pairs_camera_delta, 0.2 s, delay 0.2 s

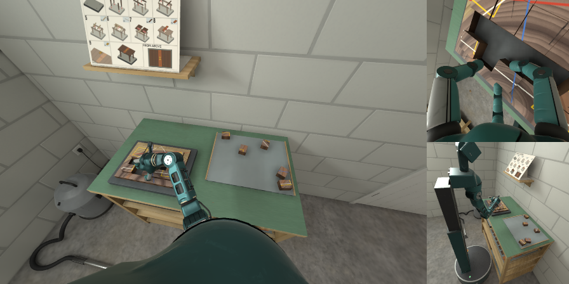R -348 145 736, -53 45 71, 82 48 31, 53, tips 0 -39 153, 29 17 153, -28 16 153. Base. Camera 733, 0 -66 -76

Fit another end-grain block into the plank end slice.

position x=+1 y=+1 z=-1 rotation rx=-0.2 ry=+0.1 rz=+0.0 grip=+17 thumb thumb_x=+0 thumb_y=+0 thumb_z=+0 index index_x=+11 index_y=+6 index_z=+0 middle middle_x=-10 middle_y=+6 middle_z=+0 | base forward=+0 left=+0 turn_left=+0.0
